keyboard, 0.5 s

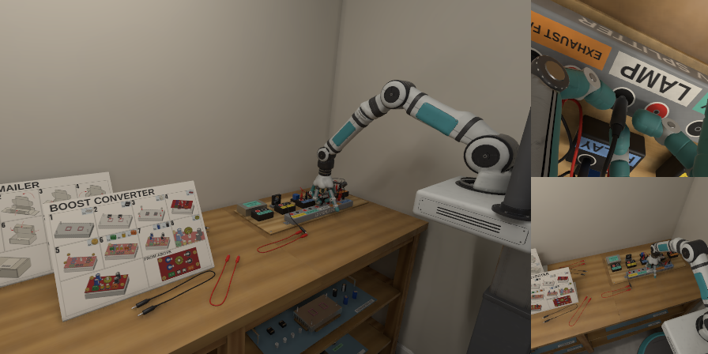R 305 515 1350, 3 100 7, -99 4 -13, 23, tips 0 -19 133, 111 -36 131, 11 15 133, -12 16 132, -111 -36 131. Base. Camera 570, 1 28 96, 100 -4 0

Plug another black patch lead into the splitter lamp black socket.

> d1 r20 x1 ring 1 -1 1 little -1 0 -1
